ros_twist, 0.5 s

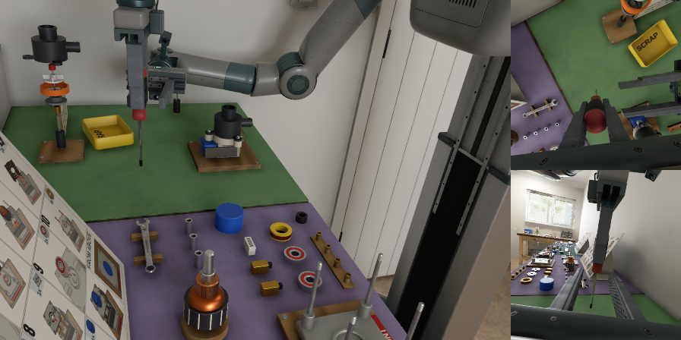R 655 -156 152, 26 97 0, 97 -26 0, 50. L 674 -93 181, -1 1 -100, -26 -96 0, 29. Base. Camera 734 712 484, -31 -82 -48, -95 30 10

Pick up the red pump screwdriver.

right_twist: {linear: {x: 0.001, y: 0.000, z: 0.001}, angular: {x: 0.00, y: 0.00, z: 0.00}}
right_gripper: {position: 0.050}
left_twist: {linear: {x: -0.032, y: -0.007, z: 0.010}, angular: {x: -0.02, y: -0.02, z: -1.08}}
left_gripper: {position: 0.001}
cmd_vel: {linear: {x: 0.000, y: 0.000}, angular: {z: 0.000}}
